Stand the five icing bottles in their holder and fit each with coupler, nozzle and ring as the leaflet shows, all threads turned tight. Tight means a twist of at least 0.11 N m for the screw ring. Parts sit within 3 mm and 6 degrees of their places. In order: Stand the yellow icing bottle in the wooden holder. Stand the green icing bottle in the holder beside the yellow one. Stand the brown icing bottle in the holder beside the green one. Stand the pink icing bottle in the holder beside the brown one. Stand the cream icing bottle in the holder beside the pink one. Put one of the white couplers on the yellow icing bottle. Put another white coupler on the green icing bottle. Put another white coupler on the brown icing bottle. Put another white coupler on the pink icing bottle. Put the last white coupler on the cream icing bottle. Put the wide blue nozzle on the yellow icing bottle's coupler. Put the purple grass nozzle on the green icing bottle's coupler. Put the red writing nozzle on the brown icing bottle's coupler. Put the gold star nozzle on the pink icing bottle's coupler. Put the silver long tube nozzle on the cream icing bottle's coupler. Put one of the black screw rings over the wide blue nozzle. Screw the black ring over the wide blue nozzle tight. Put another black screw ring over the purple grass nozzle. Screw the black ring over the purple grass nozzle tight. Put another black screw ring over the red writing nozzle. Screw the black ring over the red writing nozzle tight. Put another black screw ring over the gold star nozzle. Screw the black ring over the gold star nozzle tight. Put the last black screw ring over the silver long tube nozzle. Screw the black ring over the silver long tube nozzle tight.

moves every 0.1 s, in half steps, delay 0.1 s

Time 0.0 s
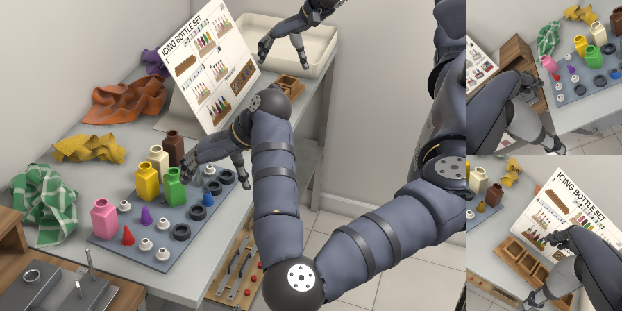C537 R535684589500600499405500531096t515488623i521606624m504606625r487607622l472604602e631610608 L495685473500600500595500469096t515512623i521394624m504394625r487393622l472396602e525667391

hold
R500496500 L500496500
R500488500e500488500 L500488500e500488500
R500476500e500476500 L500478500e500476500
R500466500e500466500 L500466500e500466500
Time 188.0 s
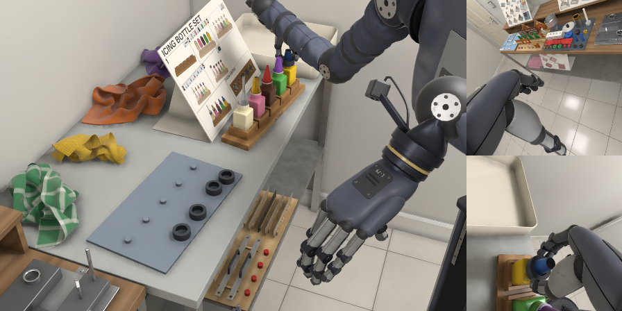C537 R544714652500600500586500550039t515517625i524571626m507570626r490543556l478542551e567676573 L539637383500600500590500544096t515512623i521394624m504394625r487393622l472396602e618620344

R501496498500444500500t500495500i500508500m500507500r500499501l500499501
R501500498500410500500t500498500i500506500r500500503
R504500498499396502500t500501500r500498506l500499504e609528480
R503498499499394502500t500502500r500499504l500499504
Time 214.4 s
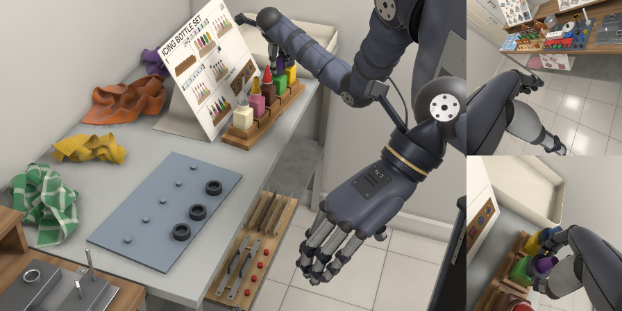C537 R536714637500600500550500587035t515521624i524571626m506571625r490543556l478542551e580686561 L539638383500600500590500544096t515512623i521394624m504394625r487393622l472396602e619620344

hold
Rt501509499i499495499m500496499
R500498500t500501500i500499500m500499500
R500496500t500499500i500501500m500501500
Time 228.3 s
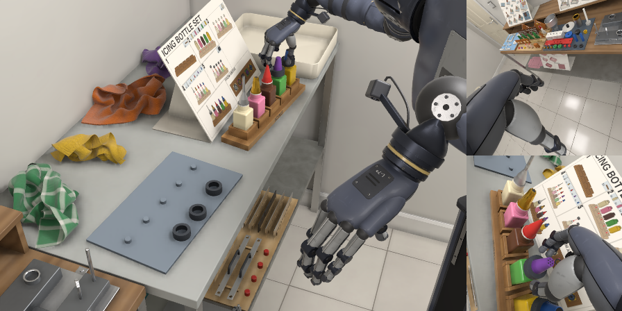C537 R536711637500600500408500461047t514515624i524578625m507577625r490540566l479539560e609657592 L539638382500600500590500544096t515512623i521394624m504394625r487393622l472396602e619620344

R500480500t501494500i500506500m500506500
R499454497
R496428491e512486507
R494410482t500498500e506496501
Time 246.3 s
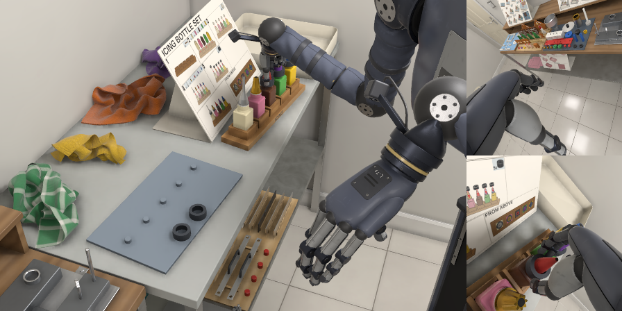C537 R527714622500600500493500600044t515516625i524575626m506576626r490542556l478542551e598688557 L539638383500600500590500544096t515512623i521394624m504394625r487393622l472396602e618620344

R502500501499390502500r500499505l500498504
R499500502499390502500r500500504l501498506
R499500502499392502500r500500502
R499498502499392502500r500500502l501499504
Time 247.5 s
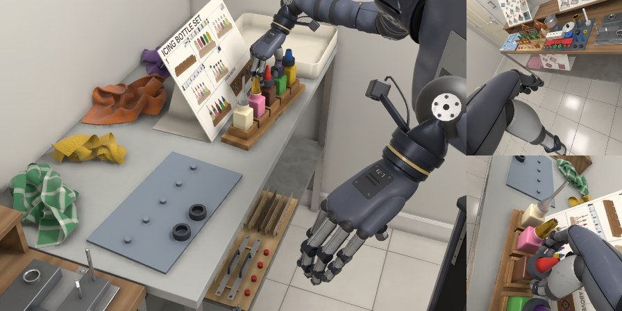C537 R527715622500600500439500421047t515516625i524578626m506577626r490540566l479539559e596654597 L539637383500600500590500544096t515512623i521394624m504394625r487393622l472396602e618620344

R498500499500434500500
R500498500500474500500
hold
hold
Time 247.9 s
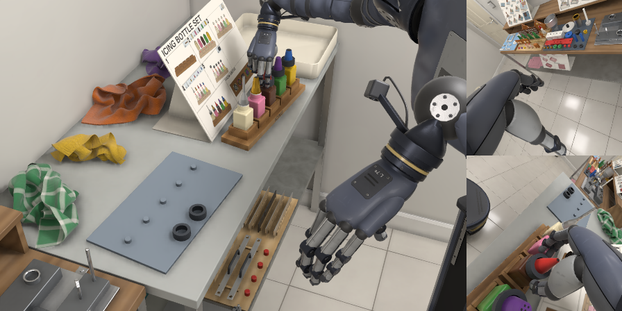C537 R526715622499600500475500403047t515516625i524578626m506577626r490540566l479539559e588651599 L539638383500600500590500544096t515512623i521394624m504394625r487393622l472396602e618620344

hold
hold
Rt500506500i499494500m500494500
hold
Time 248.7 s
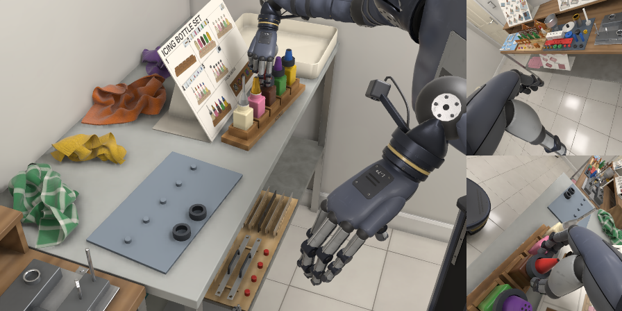C537 R526715622499600500475500403038t515518625i524571626m506571626r490540566l479539559e588651599 L539637383500600500590500544096t515512623i521394624m504394625r487393622l472396602e618620344

Rt501518496i499495498m500496497r500500497l501500497
R500500500i499493499m500494498
R500500500500520500500i499492498m500493498r500500497l501501497
R499500497500562500500t501514497r500500497
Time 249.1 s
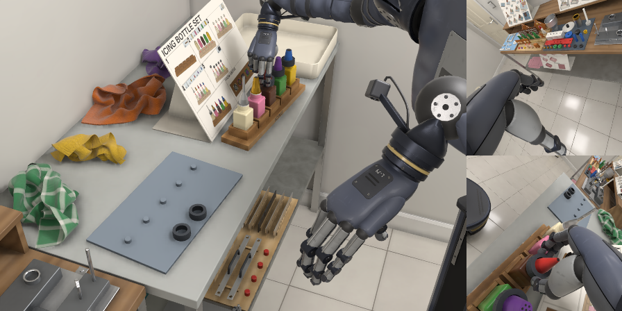C537 R526715622499600500473500404036t515521624i524572626m506572625r490540563l479539557e589651598 L539638383500600500590500544096t515512623i521394624m504394625r487393622l472396602e618620344

R501500498500596500500l500500498
R502500501500608500500r500500497l500500498
R502500501500608500500
R500500500500608500500t503515497r500501497l500501498
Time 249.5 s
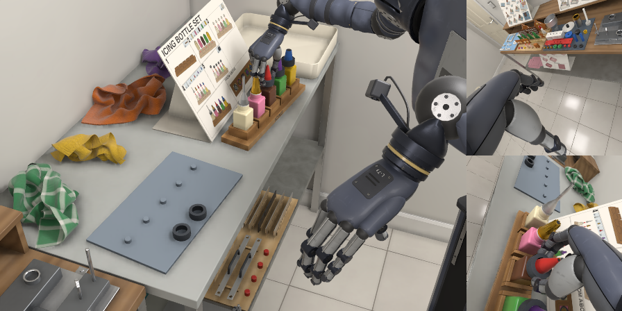C537 R526715622500600500418500443036t514521624i524571625m506571625r491540560l479540554e608660590 L539637383500600500590500544096t515512623i521394624m504394625r487393622l472396602e618620344

R500500500500606500500e566542440
R502500501502604501500e541556429
R502500501502606501500r499501498l500501499
R500500500500606500500e496566427
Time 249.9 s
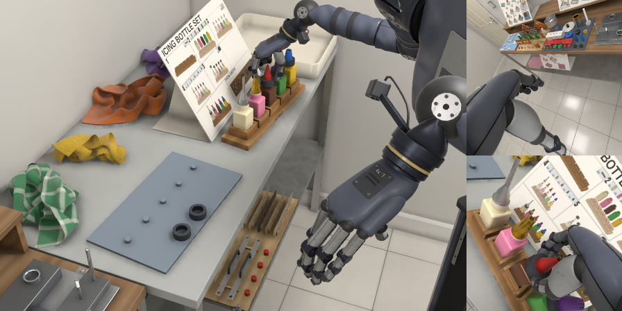C537 R527715622500600500402500518036t515521624i524572625m506571625r491541558l479540552e618670577 L539637383500600500590500544096t515512623i521394624m504394625r487393622l472396602e618620344

R500500500500608500500
R500500500500610500500
R501500498501608498500t501515497r500502499l500501499
R501500498501608498500
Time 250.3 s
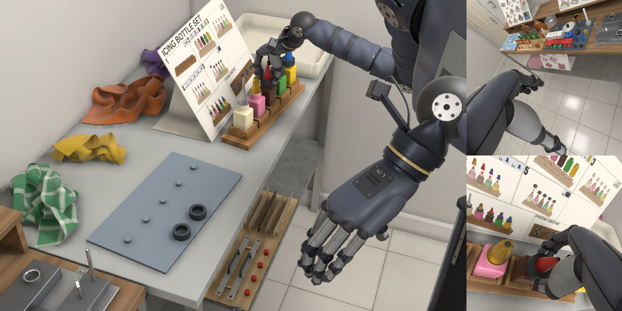C537 R527715622499600499445500583036t515521624i524572625m506571625r490542556l478541552e607685561 L539637383500600500590500544096t515512623i521394624m504394625r487393622l472396602e618620344

R501500498501610498500
R501502498499610497500
R501500498500592496500
R501500498500550496500
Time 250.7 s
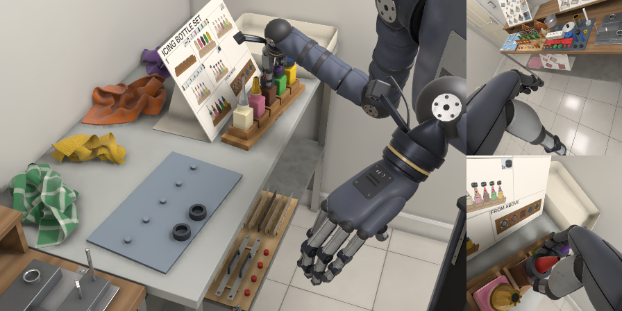C537 R527715622498600499521501598036t515521624i524572625m506571625r490543555l478542551e584690552 L539638382500600500590500544096t515512623i521394624m504394625r487393622l472396602e618620344

R500500500
R502500501500502500500
hold
hold
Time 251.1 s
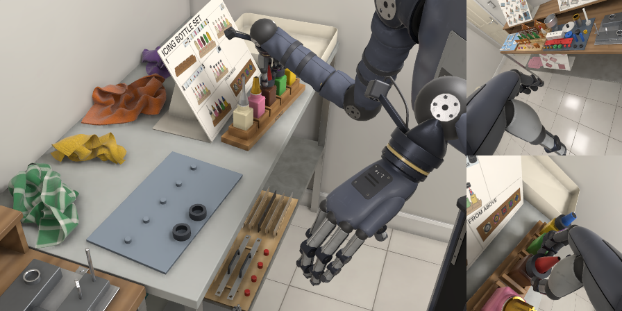C537 R527715622499600500534500594036t515521624i524572625m506571625r490543555l478542551e581690552 L539637383500600500590500544096t515512623i521394624m504394625r487393622l472396602e618620344

hold
R500498500t501508499i500496499m500496499
R500496500t500501500i500499500m500499500
R501494498t500499500i500501500m500501500
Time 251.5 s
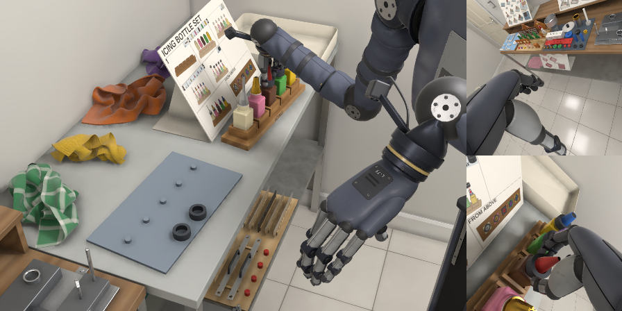C537 R527715622500600500534500594036t515521624i524572625m506571625r490543555l478542551e581690552 L539638383500600500590500544096t515512623i521394624m504394625r487393622l472396602e618620344

R499494497500492500500t500498500i500503500m500503500
R498496499500456500500t500497500i500504500m500504500
R500498500500416500500t500497500i500504500m500504500e592492522
R503498499500398500500
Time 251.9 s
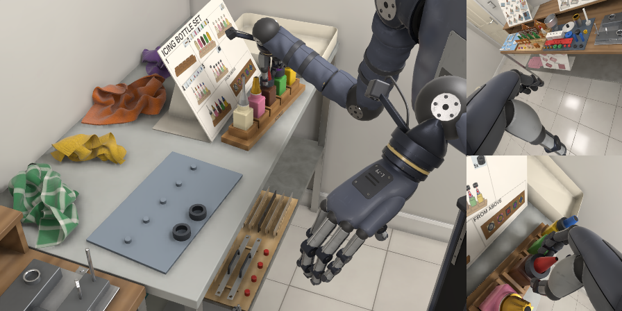C537 R527714622500600500512500599043t515518624i524575625m506575625r490543555l478542551e591690554 L539638383500600500590500544096t515512623i521394624m504394625r487393622l472396602e618620344

R504498500500394500500m500502500r500498504l500498503
R501500503499394502500l500499503
R499500502499394502500m500501500r500498507l500499503
R499498502501394503500
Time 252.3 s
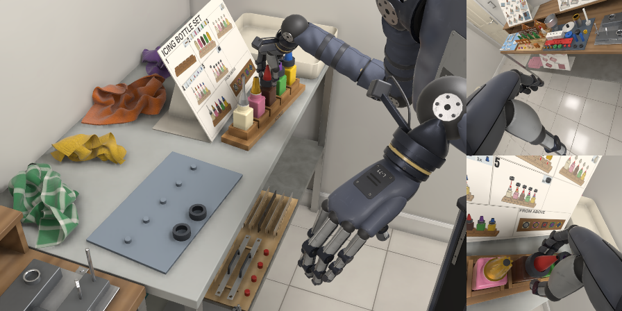C537 R527714622501600499439501579046t514516624i524577625m506577625r490541559l478541553e612681565 L539637383500600500590500544096t515512623i521394624m504394625r487393622l472396602e618620344

R499498502501394503500r500499504l501498504
R501498503499394502500r500499503
R501500503499394502500r500500502e491438572
R498500503499394502500r500500502l500500502
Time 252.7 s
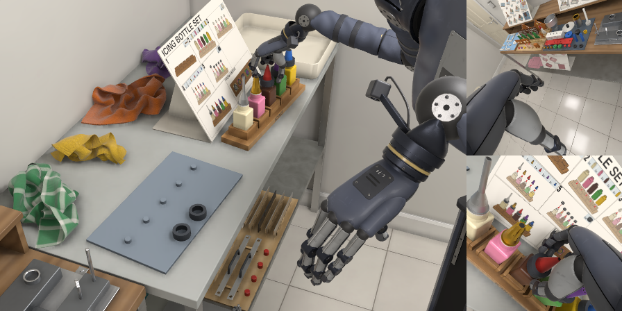C537 R527714622501600500401501512047t515516624i524577625m506578625r490540564l479539557e617665582 L539637383500600500590500544096t515512623i521394624m504394625r487393622l472396602e619620344

R496500502499394502500
R496500500499394502500l500500502
R497502501499394502500
R498502499500394500500
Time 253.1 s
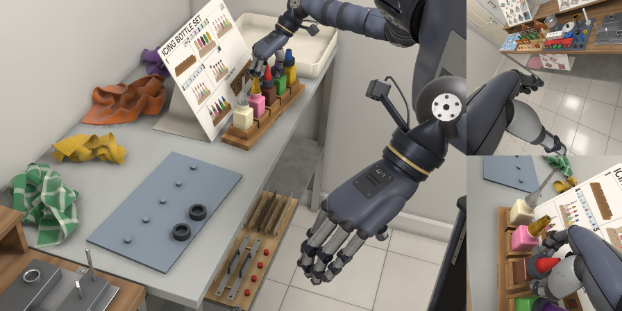C537 R527715622500600500422500438047t515516624i524577625m506578625r490540566l478539559e602657594 L539637383500600500590500544096t515512623i521394624m504394625r487393622l472396602e618620344

R498502499500402500500
R498500499500438500500
hold
hold
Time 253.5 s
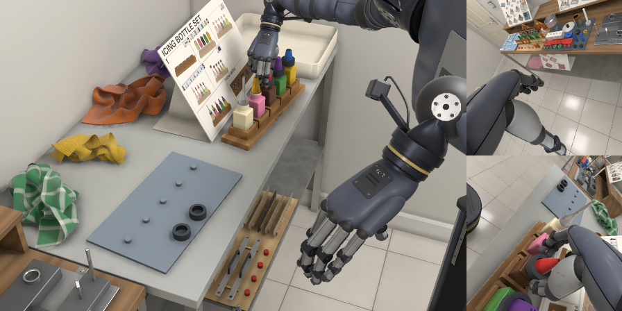C537 R526715622499600500468500405047t515516624i524577625m506578625r490540566l478539560e589652598 L539638383500600500590500544096t515512623i521394624m504394625r487393622l472396602e618620344

hold
hold
Rt500504500i500496500m500496500
Rt500505500i500495500m500495500
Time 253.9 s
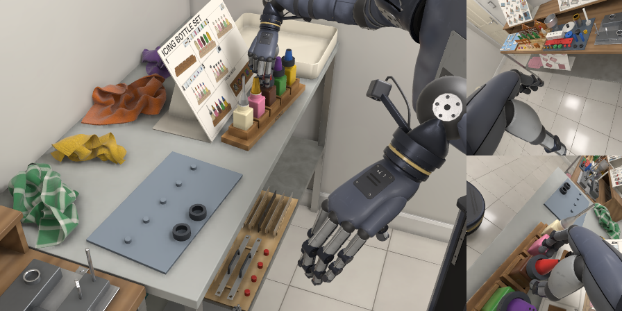C537 R527715622499600500468500405047t515516624i524577625m506578625r490540566l478539560e589652598 L539637383500600500590500544096t515512623i521394624m504394625r487393622l472396602e618620344

Ri500495500m500495500
Rt500499500i500495500m500495500
Ri500495500m500495500
Ri499500500m500495500
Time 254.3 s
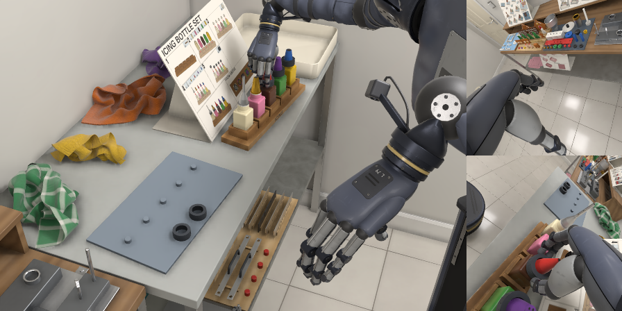C537 R527715622500600500468500405039t514518624i524572626m506572625r490540566l478539560e589652598 L539637383500600500590500544096t515512623i521394624m504394625r487393622l472396602e618620344

Rt501507499i500499499m500499499
Rt502516497i499496499m500497498r500500498l501500498
Rt502522496i499491498m500493497r500500497
Rt501515498i499492499m500493498l501501497
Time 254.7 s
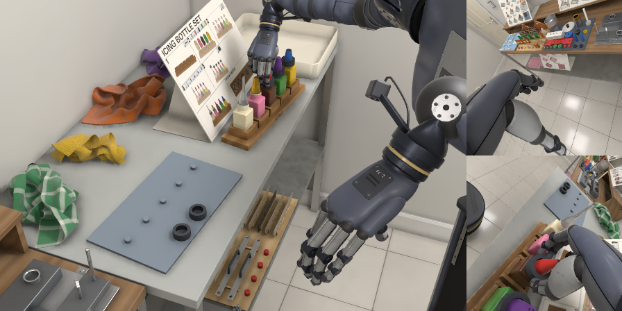C537 R526715622500600500468500405036t515520624i524571625m506571625r490540565l479539559e589652598 L539638383500600500590500544096t515512623i521394624m504394625r487393622l472396602e618620344

R500498500500506500500r500500497
R501500498500542500500t501514497i499491498r500500497l501500498
R501502498500582500500i499492498l500500498
R502500501500600500500t502516497i499492498m499492498r500500497l500500498
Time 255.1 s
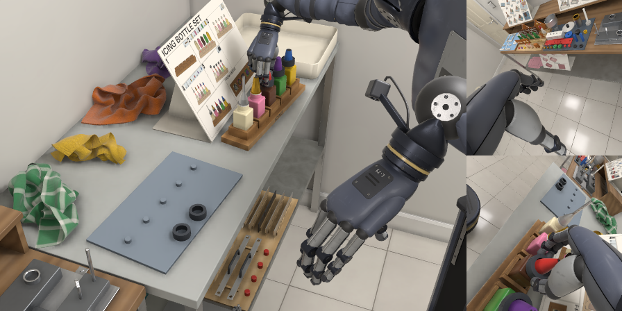C537 R526715622500600500448500414036t514520624i524570625m507570625r490540561l479540556e598656595 L539638383500600500590500544096t515512623i521394624m504394625r487393622l472396602e618620344

R502500501500604500500t503519496i499491498m499492497l500500498
R502502501500604500500t503521496i499490498m499491497r500501497l500501498
R502502501500604500500t503521495i499489498m500490497l500501498
R502500501500602500500r500501498l500501498
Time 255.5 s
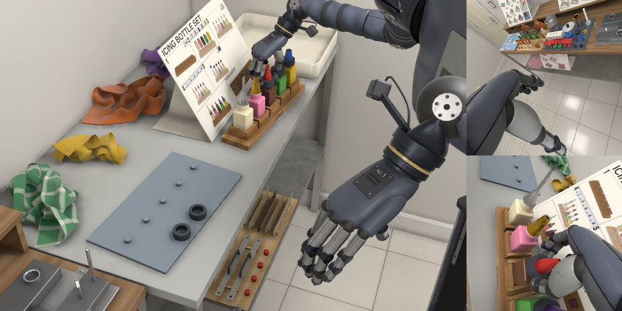C537 R526715622501600500403500474035t514521624i524571625m506570625r490540558l479540553e614663585 L539637383500600500590500544096t515512623i521394624m504394625r487393622l472396602e618620344

R502500501502600501500e537536448
R502502501502600501500
R502502501500602500500i498488497r499501499l500501499e483570428
R502502501500604500500
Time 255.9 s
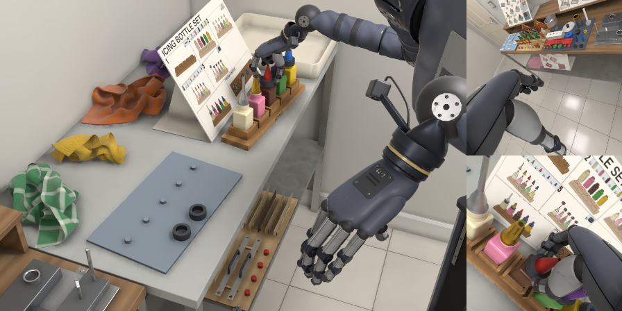C537 R527715622500600499412500547035t515521624i524571626m506571625r490541557l478541552e617674573 L539637383500600500590500544096t515512623i521394624m504394625r487393622l472396602e618620344

R500502500501606498500
R501502498501604498500r500502499
R503502499501602498500
R503500499499594497500
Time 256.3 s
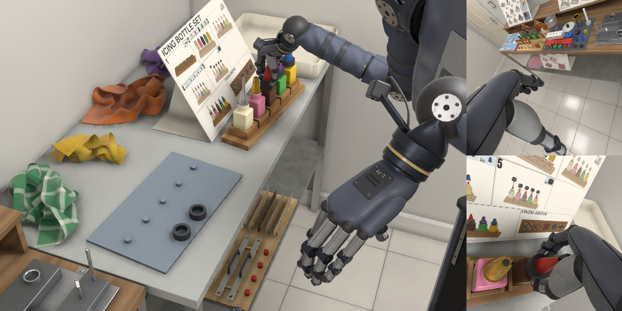C537 R527715622499600500470500595035t515521624i524571625m506570625r490543556l478542551e601687559 L539638382500600500590500544096t515512623i521394624m504394625r487393622l472396602e618620344

R503500499499582497500
R501500498499566497500
R503500499499550497500e447500495
R503500499501530498500t506520495i498489497
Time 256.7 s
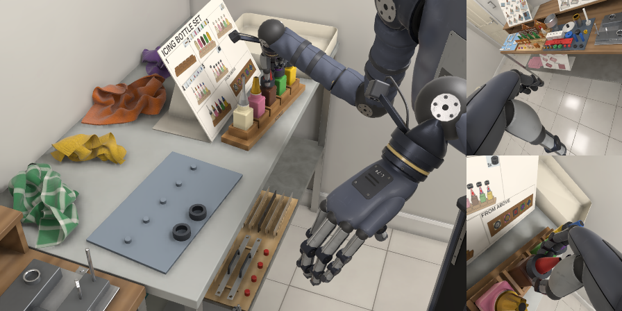C537 R527715622499600500526500597035t512521624i524570625m507571626r490543556l478542551e585690555 L539638383500600500590500544096t515512623i521394624m504394625r487393622l472396602e618620344

hold
R503500499t508521495m499489496
hold
Rt507517497i498492498m499491497
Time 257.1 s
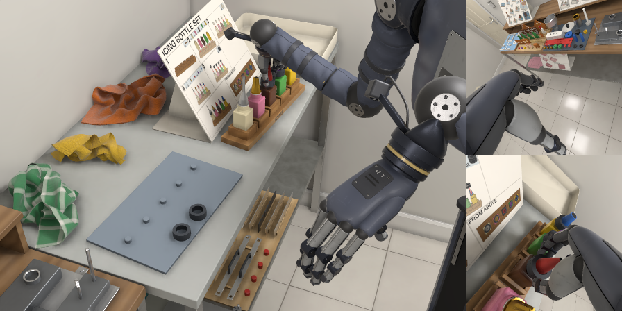C537 R527715622500600501534500594035t512521624i524570625m506571625r490543556l478542551e583690554 L539638383500600500590500544096t515512623i521394624m504394625r487393622l472396602e619620344

Rt502507499i499497499m500497499
R501496498t499499500i500501500m500501500
Rt499498500i500502500m501502500
Rt500497500i500503500m500503500
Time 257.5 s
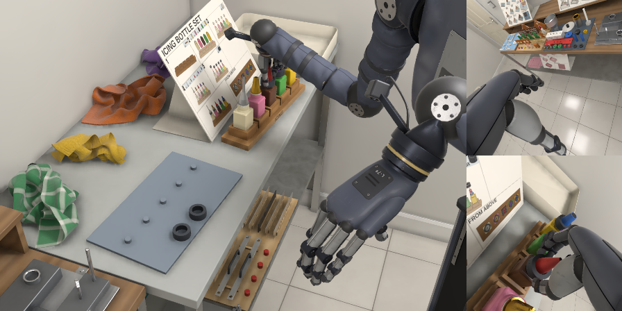C537 R527715622500600500534500594038t512519624i524571625m506572625r490543556l478542551e583690555 L539638383500600500590500544096t515512623i521394624m504394625r487393622l472396602e618620344

Rt500496500i500504500m500504500
Rt501496500i500505500m500506500r500499502l500499501
Rt502498500m500504500r500498506l501498505
Rt503500500r500498504l500498504
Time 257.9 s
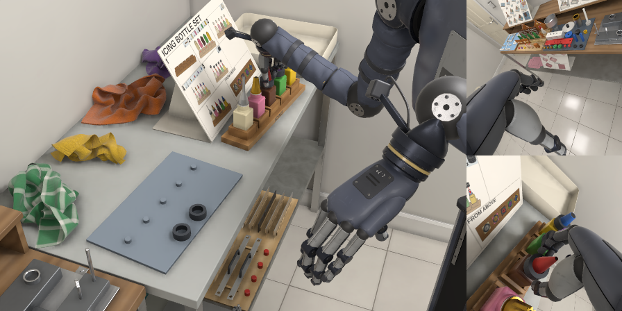C537 R527715622500600500534500594047t512515624i524576625m507577625r490543557l478541551e583690555 L539638383500600500590500544096t515512623i521394624m504394625r487393622l472396602e618620344

Ri499501500r500498507l501498506
hold
Rr500499505l501500504
Rr500500502l500500502
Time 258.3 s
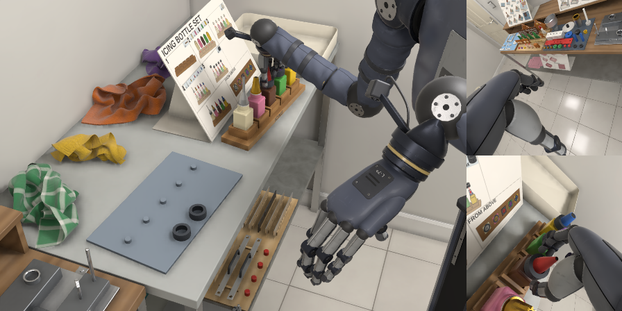C537 R527715622500600500534500594048t515515624i524577625m507578625r490540564l479539558e583690555 L539638383500600500590500544096t515512623i521394624m504394625r487393622l472396602e618620344

hold
Rr500500501
R498498499
hold
R500496500499482502500
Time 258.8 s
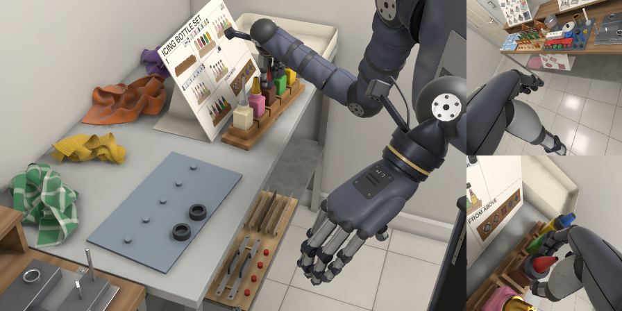C537 R527715622500600500534500594048t515515624i523577625m507578625r490540566l478539559e583689555 L539638383500600500590500544096t515512623i521394624m504394625r487393622l472396602e618620344

R500496500499446502500
R503498499500416500500e591490524
R504496500500406500500
R503494502500404500500
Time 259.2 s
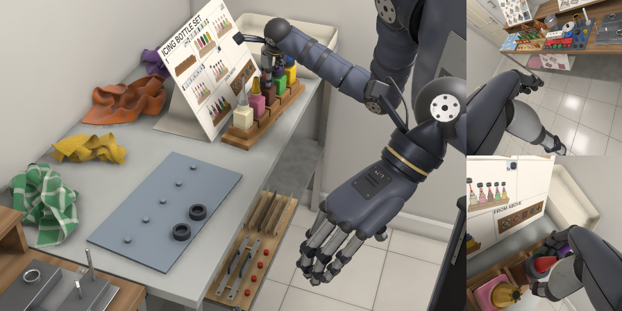C537 R527714622500600500481500598048t515515624i523577625m507578625r490540566l478539559e599687559 L539638383500600500590500544096t515512623i521394624m504394625r487393622l472396602e618620344

R499496502500404500500
R499498502499404502500
R499496502499404502500
R502494501499406502500
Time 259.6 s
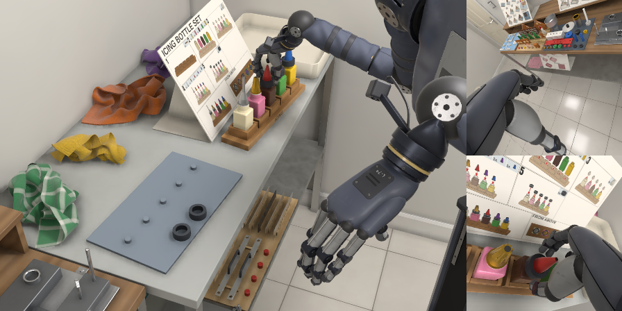C537 R527713622501600500421501562048t515515624i523577625m507578625r490540566l478539559e616676571 L539638383500600500590500544096t515512623i521394624m504394625r487393622l472396602e618620344

R503496502499406502500
R501496503499404502500
R498496503499404502500e479450557
R497496501499406502500
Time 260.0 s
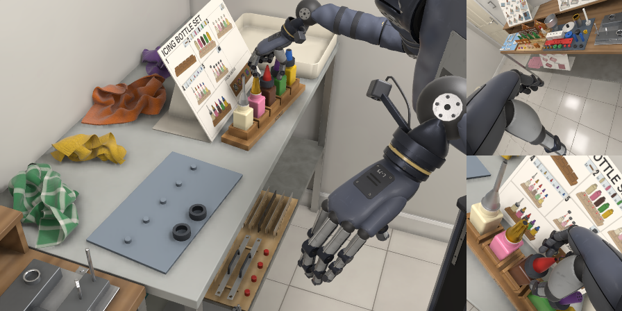C537 R527713622501600500400501495048t515515624i523577625m507578625r490540566l478539559e617662585 L539637383500600500590500544096t515512623i521394624m504394625r487393622l472396602e618620344

R497494501499406502500
R499494502499422502500
R500496500499460502500
R501500498500488500500
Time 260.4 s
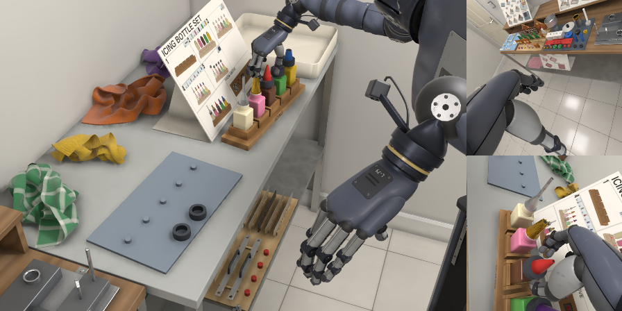C537 R526712622500600499416499446048t515515624i523577625m507578625r490540566l478539559e608657592 L539638383500600500590500544096t515512623i521394624m504394625r487393622l472396602e618620344

hold
R500498500
R500490500t500494500i500506500m500506500
R498470499
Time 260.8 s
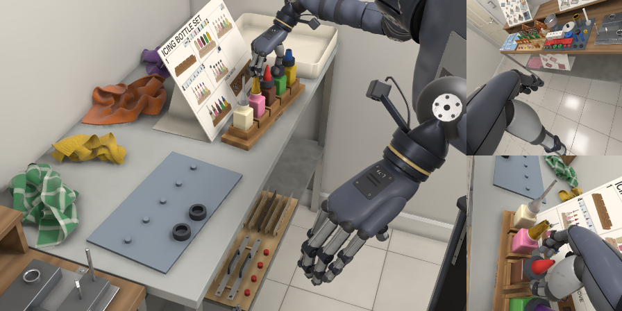C537 R527711622500600500416500445049t515515624i523578625m507579625r490540566l478539559e608657592 L539638383500600500590500544096t515512623i521394624m504394625r487393622l472396602e618620344

R497446493
R494422482e504496500
R488416469e501502498
R482426453500498500500
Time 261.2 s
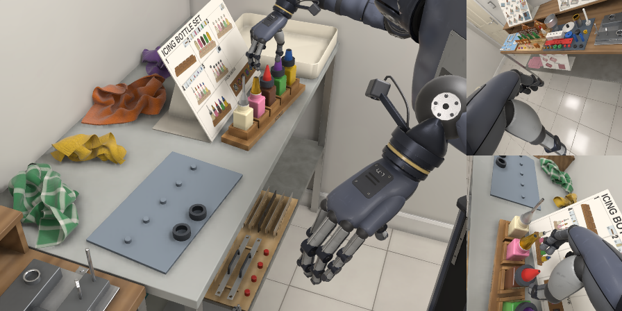C537 R525696618500600500416499445059t515510624i523583625m507584625r490540566l478539559e609656593 L539637383500600500590500544096t515512623i521394624m504394625r487393622l472396602e618620344

R473444437500494500500
R469466422500492500500
R465488412500492500500
R462504406500492500500
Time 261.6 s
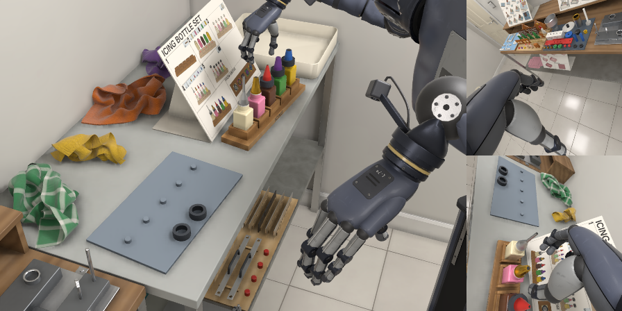C537 R519688602500600500419500441059t515510624i523583625m507584625r490540566l478539559e608656593 L539637383500600500590500544096t515512623i521394624m504394625r487393622l472396602e618620344

R460514402498492499500
R461518403498492499500
R461518403499490502500
R461520403499490502500
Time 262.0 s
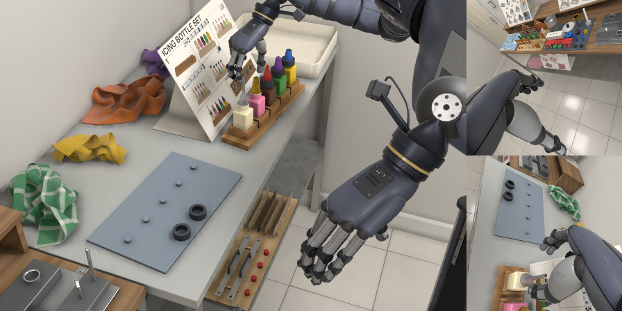C537 R510691581500600500423500436059t515510624i523583625m507584625r490540566l478539559e603659592 L539638383500600500590500544096t515512623i521394624m504394625r487393622l472396602e618620344

R461520403499490502500
R461518403499490502500
R461518403500490500500
R461520403500490500500
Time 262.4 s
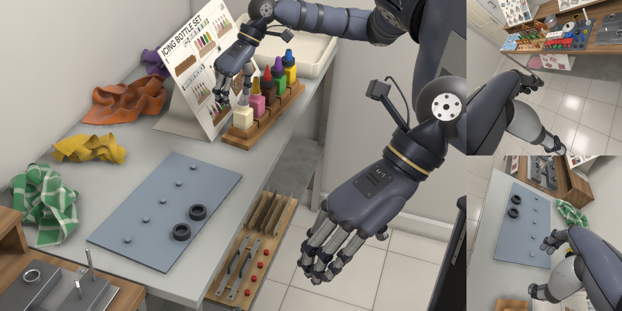C537 R501696560500600500429500430059t515510624i523583625m507584625r490540566l478539559e593661592 L539637383500600500590500544096t515512623i521394624m504394625r487393622l472396602e618620344

R461520403499490502500
R461518403499490502500
R460518405499490502500
R460520405499490502500
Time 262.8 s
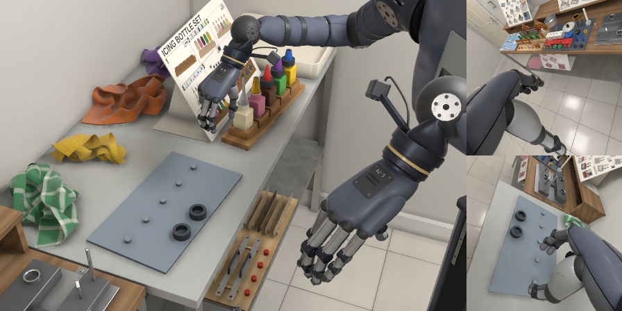C537 R493700539500600500434500425059t515510624i523583625m507584625r490540566l478539559e578662591 L539637383500600500590500544096t515512623i521394624m504394625r487393622l472396602e618620344

R462528406500490500500
R463538409498492499500
R464550417497492501500
R470566427499492502500
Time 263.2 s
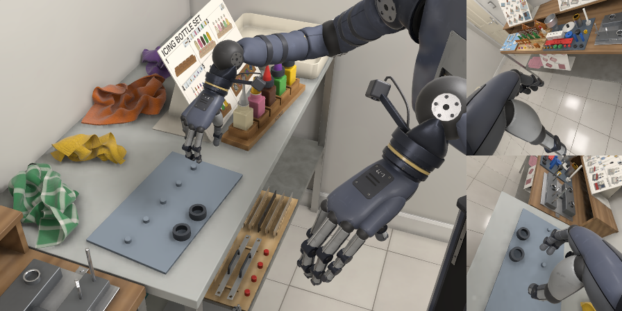C537 R485708519501600500440500420059t515510624i523583625m507584625r490540566l478539559e563667583 L539638383500600500590500544096t515512623i521394624m504394625r487393622l472396602e618620344

R478578441
R484590457499498502500
R491588473
R496572488
